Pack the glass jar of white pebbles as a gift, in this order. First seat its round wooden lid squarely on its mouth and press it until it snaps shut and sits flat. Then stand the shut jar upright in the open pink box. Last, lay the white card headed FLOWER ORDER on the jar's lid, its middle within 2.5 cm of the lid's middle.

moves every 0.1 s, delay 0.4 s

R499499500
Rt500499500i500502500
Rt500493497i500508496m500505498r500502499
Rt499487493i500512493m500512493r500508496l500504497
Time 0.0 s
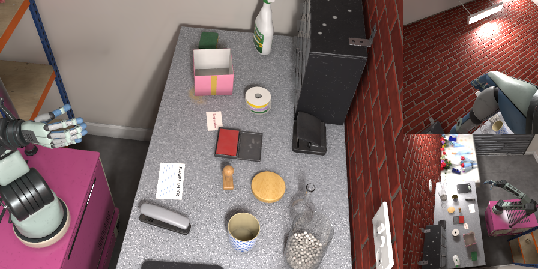C552 R429699418584501555551463423080t513490603i518589604m503590605r489590602l476588586e314727494

Rt500483489i500518488m500514491r500512493l499510493
Rt499486489i500515489m500513490r500518487l498515486
Rt499491492i500512490m500510492l498513488
Rm500507494
Rt501498498i500503496r500504497
Rl499503496
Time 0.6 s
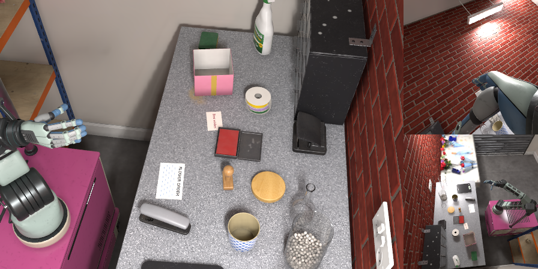C552 R429698418584501555551463423080t512478597i518598600m503600600r489597599l477590584e314727494

R501500500
R504501501500500502500l499503496
R510503501499501504500
R518506501498501506500
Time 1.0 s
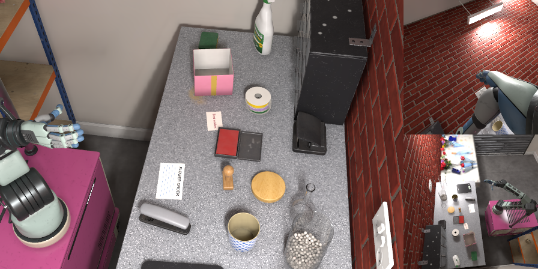C552 R429698418584501555551463423080t511469590i518610590m503610591r489610588l475602574e314727494

R526509501497501509500l499503496
R532512502496502512500
R537514503495502513500
R542517502495502514500
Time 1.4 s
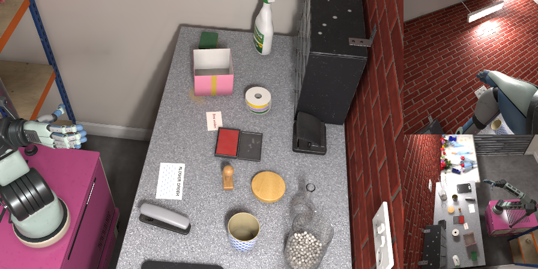C552 R432699418584504554552464422080t513469589i518610590m503610591r489611588l475603573e315726493

R547519502494503515500
R550521503492503516500
R553522504490502516500
R552521505489502514500
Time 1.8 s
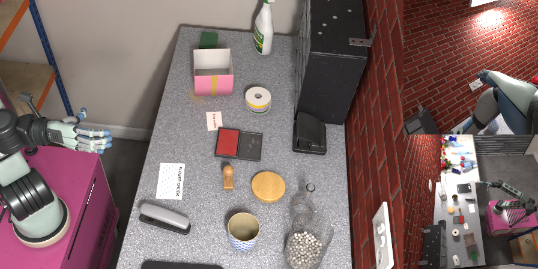C552 R446705419583521552556468423080t513469589i518610590m503610591r489611588l474604571e321721490

R541513505492502512500l500501499
R528501511496502509500e526497505
R518492522499502507500e522504519
R516491530500502506500e520508525
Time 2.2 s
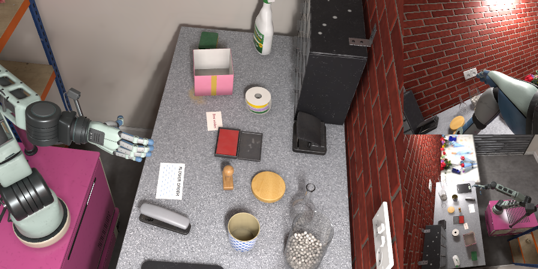C552 R468716419577546545560474425080t513469589i518610590m503610591r489611588l474605571e334713483

R518495531501503507500e522509525
R521499530501504508500e526510525
R524503528500506509500e529510524
R526508526500507509500e531511522
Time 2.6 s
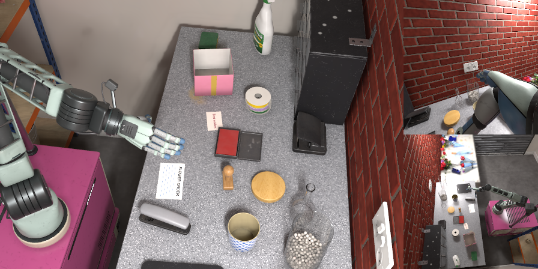C552 R482718424570560539562477425080t513469589i518610590m503610591r489611588l474605570e346711484

R528513523501509509500e533511520
R530517520501510510500e536512518
R530520515501511510500e538513516
R531523511500513509500e539513513
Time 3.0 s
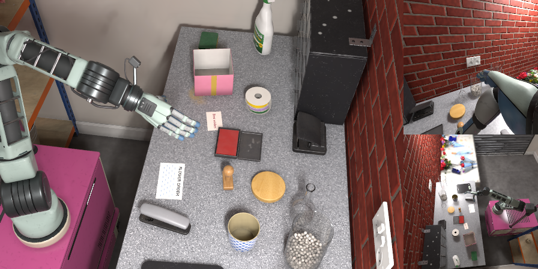C552 R491718437564568535559485421080t513469589i518610590m503610591r489611588l474605570e357715494

R532526507500514509500e540513510
R531528503500514508500e540513507
R530529498500514507500e539513504
R529530495500515506500e540514501
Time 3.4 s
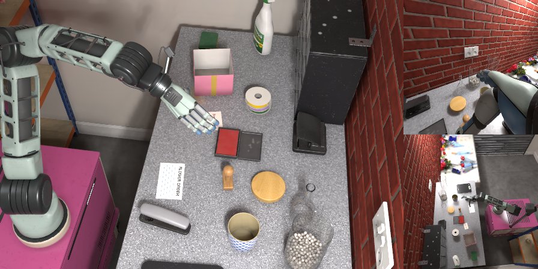C552 R504726446558576527548495413080t513469589i518610590m503610591r489611588l474605570e373721502

R527529492499515505500e538513499
R525528490499514505500e536513497
R524528488499514504500e536513494
R522527486499513503500e533512493
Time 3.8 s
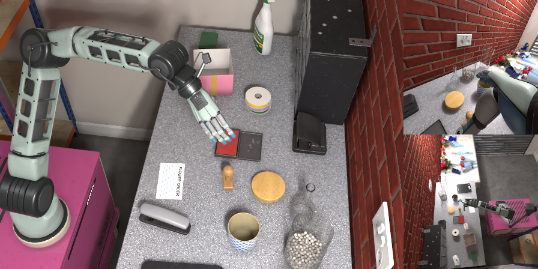C552 R518738447553584515529500404080t513469589i518610590m503610591r489611588l474605570e390726505

R519525486499512502500e530511492
R517523486498512501500e527510491
R515520486498511501500e524509491
R512517486499509501500e522508491
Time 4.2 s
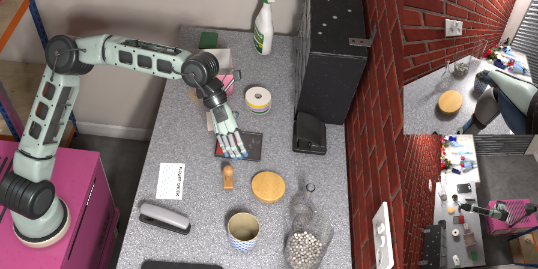C552 R529752442548588503507500400080t513469589i518610590m503610591r489611588l474605570e407732504

R510515488499507501500e519508492
R508512490499506500500e515506493
R506509491499505500500e512504494
R504506493499504500500e509503495
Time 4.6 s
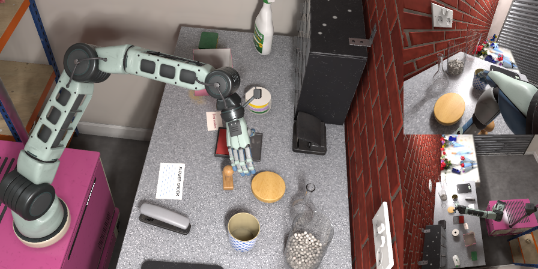C552 R537762436546589493489497401080t513469589i518610590m503610591r489611588l474605570e419737500

R502504496
R501501498500501500500
hold
hold
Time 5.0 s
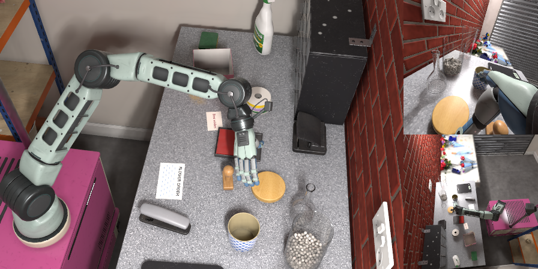C552 R542768431544589487479496402080t513469589i518610590m503610591r489611588l474605570e426739496

hold
hold
hold
R498498500
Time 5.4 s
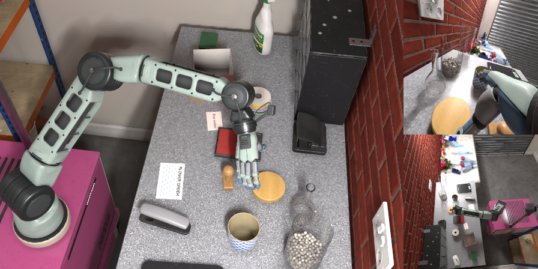C552 R543770430543589486477495403080t513469589i518610590m503610591r489611588l474605570e428740496

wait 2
R499498499
hold
R499500499t500503503i500496504m500496504r500495504l501496504
R502506499t500504504i500495504m500495504r500494504l502496505
R505513498i500495504m500495504r500494504
R510523496t500503502
R513530495t500501501i501500500m500501500r500499501
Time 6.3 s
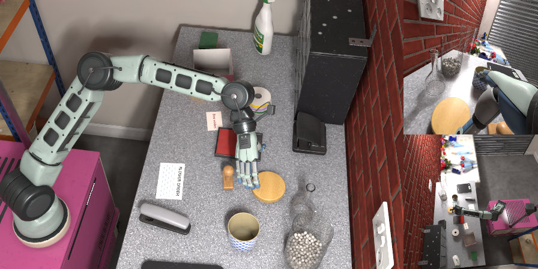C552 R542769429543589486477495403080t513469589i518610590m503610591r489611588l474605570e427740496

R512530496t500502500i500498501m500499500e513513501
R507524497t500499500i500500501e509509500
R505522498t500502501i500499501
R503519498t500507504i500497502m500498501
